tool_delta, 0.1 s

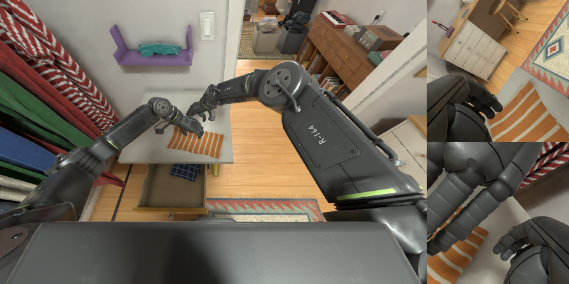R -78 540 479, 4 98 17, -99 1 17, 50, tips 13 8 104, 17 70 105, 4 71 105, -10 71 102, -23 73 92. L -95 539 379, 2 99 15, -99 0 17, 50, tips 13 -8 104, 17 -70 105, 3 -71 105, -11 -71 102, -23 -73 91. Base. Head 0 57. Camera 1492, 0 84 54, 100 0 0

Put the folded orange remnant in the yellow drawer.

R505500525500500500501t500500500i500500500m500500500r500500500l500500500 L504500525500500500501t500500500i500500500m500500500r500500500l500500500
